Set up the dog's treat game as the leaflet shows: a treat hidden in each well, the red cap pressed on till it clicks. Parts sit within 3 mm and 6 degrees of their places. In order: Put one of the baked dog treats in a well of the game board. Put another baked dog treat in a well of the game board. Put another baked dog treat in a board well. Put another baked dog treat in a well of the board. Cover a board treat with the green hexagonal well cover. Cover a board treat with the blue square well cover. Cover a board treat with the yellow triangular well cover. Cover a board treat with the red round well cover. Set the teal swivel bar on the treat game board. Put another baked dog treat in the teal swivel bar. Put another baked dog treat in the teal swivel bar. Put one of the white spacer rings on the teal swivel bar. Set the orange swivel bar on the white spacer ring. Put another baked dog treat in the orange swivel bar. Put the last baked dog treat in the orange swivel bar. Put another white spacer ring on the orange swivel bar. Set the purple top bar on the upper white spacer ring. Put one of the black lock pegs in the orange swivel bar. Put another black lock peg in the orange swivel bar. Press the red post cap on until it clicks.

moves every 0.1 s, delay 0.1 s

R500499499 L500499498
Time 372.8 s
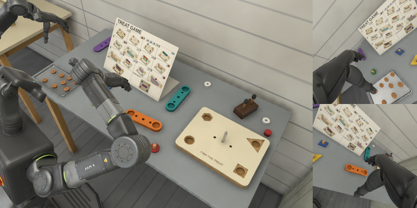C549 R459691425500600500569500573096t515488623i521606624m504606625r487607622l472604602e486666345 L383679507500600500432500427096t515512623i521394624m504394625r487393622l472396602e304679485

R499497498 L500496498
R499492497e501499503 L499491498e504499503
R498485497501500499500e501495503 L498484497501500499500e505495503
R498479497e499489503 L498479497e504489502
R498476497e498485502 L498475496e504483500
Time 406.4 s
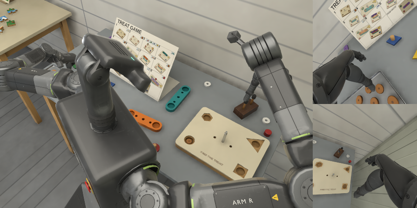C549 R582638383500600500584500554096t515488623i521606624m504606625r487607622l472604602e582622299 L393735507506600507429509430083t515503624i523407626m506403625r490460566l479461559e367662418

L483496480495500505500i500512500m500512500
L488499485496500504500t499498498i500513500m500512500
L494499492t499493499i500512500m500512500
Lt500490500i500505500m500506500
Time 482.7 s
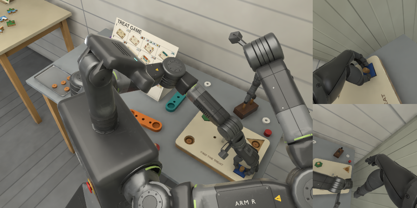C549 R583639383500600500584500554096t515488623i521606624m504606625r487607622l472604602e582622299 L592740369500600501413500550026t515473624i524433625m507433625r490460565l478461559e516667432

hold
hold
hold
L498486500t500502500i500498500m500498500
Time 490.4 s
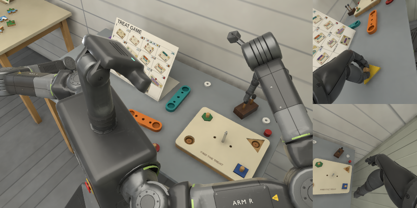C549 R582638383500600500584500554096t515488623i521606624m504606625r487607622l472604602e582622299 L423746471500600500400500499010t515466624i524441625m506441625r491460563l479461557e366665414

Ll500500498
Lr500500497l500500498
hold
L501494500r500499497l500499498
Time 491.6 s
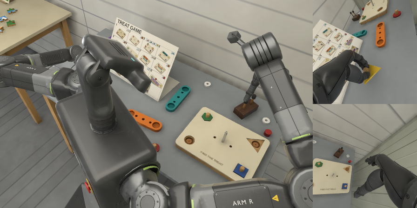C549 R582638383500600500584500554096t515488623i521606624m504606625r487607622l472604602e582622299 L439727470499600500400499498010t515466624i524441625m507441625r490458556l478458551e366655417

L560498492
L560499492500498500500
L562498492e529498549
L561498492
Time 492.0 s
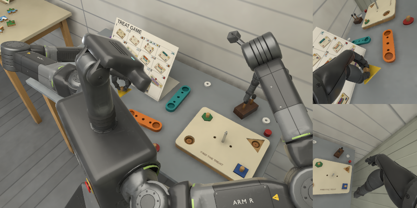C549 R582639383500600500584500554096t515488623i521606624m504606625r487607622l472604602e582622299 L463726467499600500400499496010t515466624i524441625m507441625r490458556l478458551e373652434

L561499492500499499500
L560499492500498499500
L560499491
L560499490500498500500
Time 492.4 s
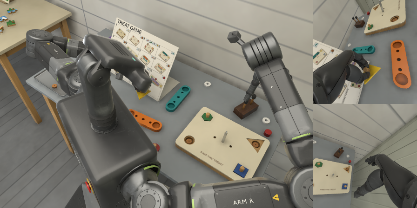C549 R582638383500600500584500554096t515488623i521606624m504606625r487607622l472604602e582622299 L488726465500600500400500495010t515466624i524441625m507441625r490458556l478458551e388652454

L560499489
L560498487
L558498485500498500500e561499526
L558499482
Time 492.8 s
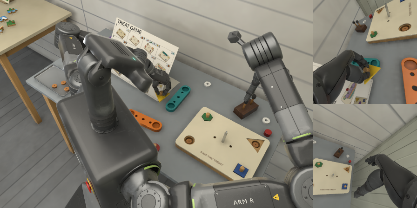C549 R583639383500600500584500554096t515488623i521606624m504606625r487607622l472604602e582622299 L512726461499600500400499493010t515466624i524441625m507441625r490458556l478458551e411654469

L558498481501498499500
L556499478
L556499477
L555499475500499500500
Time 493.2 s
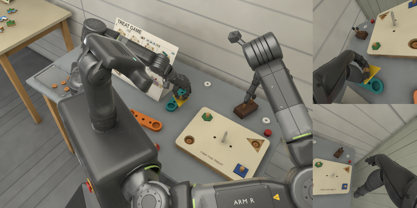C549 R583639383500600500584500554096t515488623i521606624m504606625r487607622l472604602e582622299 L535726453500600500400500491010t515466624i524441625m507441625r490458556l478458551e437654476

L555498473501498500500
L553498471e560503490
L552499469500498499500e558502486
L550498469
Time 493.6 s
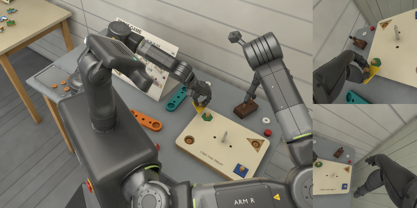C549 R583639383500600500584500554096t515488623i521606624m504606625r487607622l472604602e582622299 L557726443499600500401499489010t515466624i524441625m507441625r490458556l478458551e462656474

L550499467500499499500
L549498466501499499500
L549499464501498499500e552504469
L548499464e549503466
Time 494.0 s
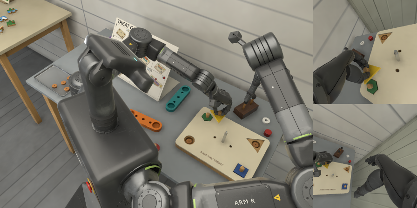C549 R583639383500600500584500554096t515488623i521606624m504606625r487607622l472604602e582622299 L578726430500600500401500487010t516466624i524441625m507441625r490458556l478458551e484658466

L548498463e547504462
L547499464500499500500e542506459
L548499464500498499500e542506453
L546502466e539508449
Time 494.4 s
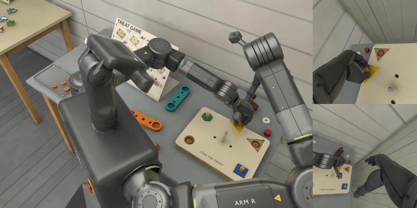C549 R583639383500600500584500554096t515488623i521606624m504606625r487607622l472604602e581622299 L598726416499600500401499486010t516466624i524441625m507441625r490458556l478458551e503659451

L544505468500499499500e534512446
L536509474500499499500e525519450
L523514483e515523462
L510513493e506519479
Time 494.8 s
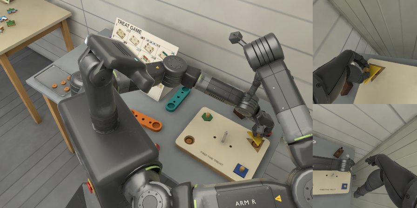C549 R583639382500600500584500554096t515488623i521606624m504606625r487607622l472604602e581622299 L615729403499600500401499484010t516466624i524441625m507441625r490458556l478458551e517664431

L502507500
hold
hold
hold
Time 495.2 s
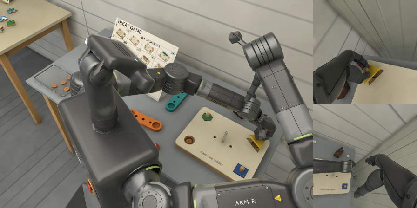C549 R583639383500600500584500554096t515488623i521606624m504606625r487607622l472604602e581622299 L616732403500600500401500484010t516466624i524441625m507441625r490458556l478458551e519669426

L499499500
hold
L498503500
L497512501
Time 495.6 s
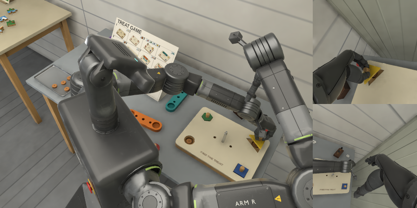C549 R583639383500600500584500554096t515488623i521606624m504606625r487607622l472604602e581622299 L617732403500600500401500484010t516466624i524441625m507441625r490458556l478458551e519669425

L497517501
L498514500
L499509500
L499507500
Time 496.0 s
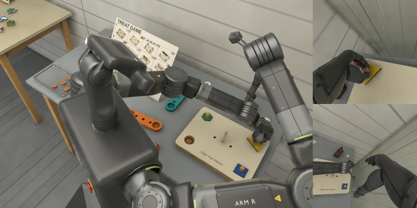C549 R583639383500600500584500554096t515488623i521606624m504606625r487607622l472604602e581622299 L616738403500600500401500484010t516466624i524441625m507441625r490458556l478458551e518672424

L498505500
Lt500490497i500503499r500499500
hold
hold
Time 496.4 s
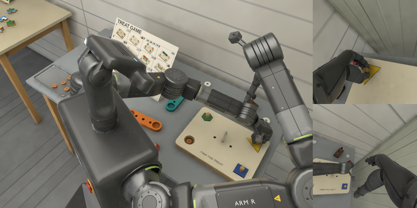C549 R583639383500600500584500554096t515488623i521606624m504606625r487607622l472604602e581622299 L616740403500600500401500484010t515466624i524442625m507441625r490457556l478458551e518673423

hold
Lt500493498m500503499
Lt500498500i500501500m500501500
Lt500501500i500499500m500499500
Lt500501500
Lt500502500i500498500m500498500
Lt500502500i500497500m500497500
Lt500506500i500494500m500494500r500501501l500501501
Li500494500m500494500r500500503
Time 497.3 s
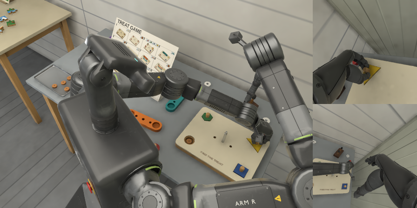C549 R583639383500600500584500554096t515488623i521606624m504606625r487607622l472604602e581622299 L616740403500600500401500484015t515469625i524439625m507439625r490457556l478458551e518673423

Lr500501504l500501504
Lr500500505
Lr500502506l501501506
Lr500500504l501500503
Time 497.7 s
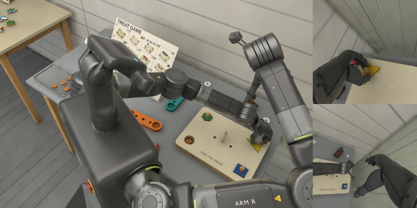C549 R583639383500600500584500554096t515488623i521606624m504606625r487607622l472604602e581622299 L616740403500600500401500484026t515474625i524433625m507433625r490458560l478460554e518673423

Ll500500503
Lr500500502l500500502
Ll500501502
L499499500
Lr500501501
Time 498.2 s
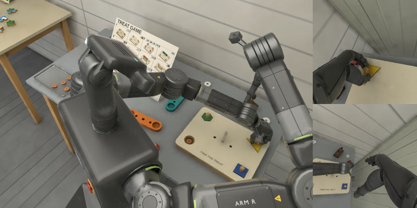C549 R583639383500600500584500554096t515488623i521606624m504606625r487607622l472604602e581622299 L616740403500600500401500484026t515474625i524433625m507433625r490459565l478461559e518673423

hold
L498492500t500502500i499497500m500497500
L498479501500501500500
L490471506500505500500
L474473513500511500500i500499500
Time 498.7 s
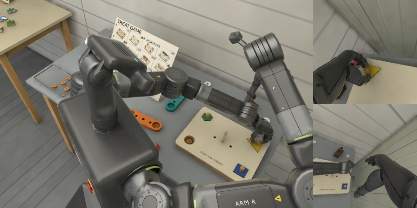C549 R583639383500600500584500554096t515488623i521606624m504606625r487607622l472604602e581622299 L616737403500600500401500484029t515475625i524431625m507431625r490460566l478461559e518672425

L460481521500517500500e471488556
L454489524500520500500e466491555
L452495524500521501500
L451499521499521501500
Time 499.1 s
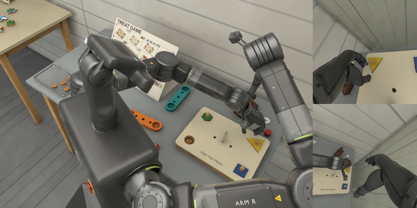C549 R583639383500600500584500554096t515488623i521606624m504606625r487607622l472604602e581622299 L604729409501600501400501504031t515476625i523430625m507430625r490460566l478461559e508667444

L449499518499522501500
L445501513499522501500
L441501507500521500500e457498531
L439501502500520500500e457497527
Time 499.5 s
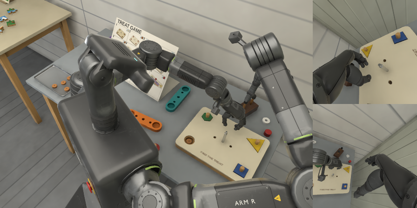C549 R583639383500600500584500554096t515488623i521606624m504606625r487607622l472604602e581622299 L584729416500600501406500533031t515476625i524430625m507430625r490460566l478461559e492667460

L438501498500520501500e458497523
L438502493499519501500e459499519
L438501490499518501500e461498516
L438501487499517501500
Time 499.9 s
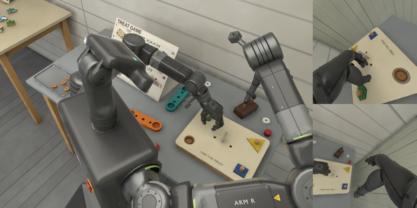C549 R583639383500600500584500554096t515488623i521606624m504606625r487607622l472604602e582622299 L560730416501600501418500557031t515476625i524430625m507430625r490460566l478461559e474666469

L439501486500517501500
L440501484500517501500
L440501482500516501500
L440501481499515501500e469497504
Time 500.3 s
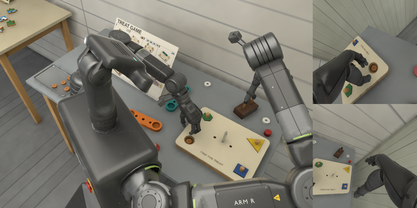C549 R583639383500600500584500554096t515488623i521606624m504606625r487607622l472604602e582622299 L536730410501600501433500574031t515476625i524430625m507430625r490460566l478461559e459666474

L442501481500515501500
L445501482500514501500
L452501484500512501500
L463500487499509501500
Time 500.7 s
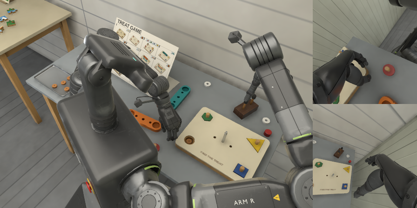C549 R583639383500600500584500554096t515488623i521606624m504606625r487607622l472604602e582622299 L513730403501600501450500586031t515476625i524430625m507430625r490460566l478461559e447665475

L477499492499506501500
L490499496500503501500
hold
L500500499
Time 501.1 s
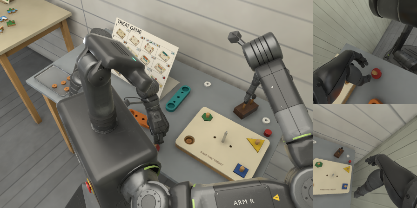C549 R583639383500600500584500554096t515488623i521606624m504606625r487607622l472604602e582622299 L502730399500600500458500591031t515476625i524430625m507430625r490460566l478461559e441665475

hold
L500501499
L500508499
L500516499
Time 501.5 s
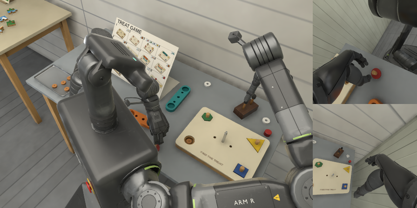C549 R583639383500600500584500554096t515488623i521606624m504606625r487607622l472604602e582622299 L502731399500600500458500591031t515476625i524430625m507430625r490460566l478461559e441665475

L500523499
L500526499
L500524500
L499518500e504504499
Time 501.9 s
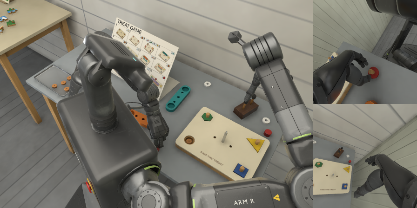C549 R583639383500600500584500554096t515488623i521606624m504606625r487607622l472604602e582622299 L502739399500600500458500591031t515476625i524430625m507430625r490460566l478461559e442669474

L499513500e503503499
L500509499
L500506499
hold
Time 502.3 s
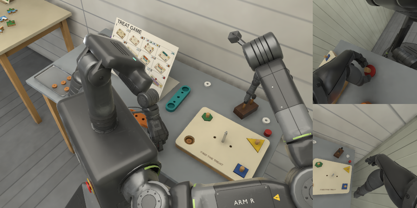C549 R583639383500600500584500554096t515488623i521606624m504606625r487607622l472604602e582622299 L502746399500600500458500591031t515476625i524430625m507430625r490460566l478461559e443671474

hold
Lt500496500i500503500m500502500
Lt500494500i500505500m500505500
hold
Lt500495500i500505500m500505500
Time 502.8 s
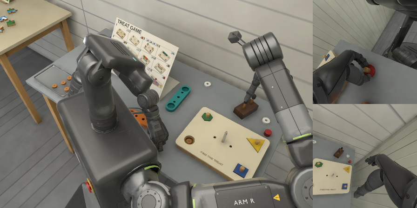C549 R583639383500600500584500554096t515488623i521606624m504606625r487607622l472604602e582622299 L502746399500600500458500591026t515473625i524433625m507432625r490460566l478461559e444671474

Lt500496500i500505500m500505500
Lt500495500i500505500m500505500
Lt500495500i500505500m500505500
Lt500495500i500505500m500505500
